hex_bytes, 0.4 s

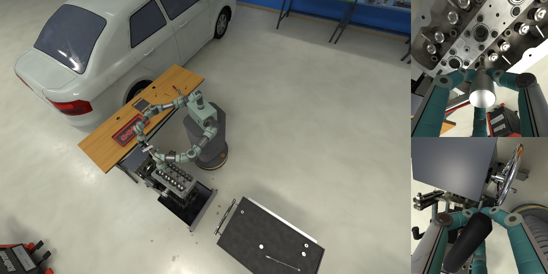R -798 1561 842, -16 97 -17, 74 24 63, 4, tips 0 -10 146, 9 5 147, -8 5 146. L -531 1530 531, -9 99 -14, 63 -5 -78, 15, tips 0 21 145, 12 -5 145, -12 -6 145. Base. Camera 2515, -7 87 49, 100 9 0

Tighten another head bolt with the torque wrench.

7FC7F17C1800800800FE88008008008008008008008008007F38077C2800800800D16800800800800800800800800800800800800
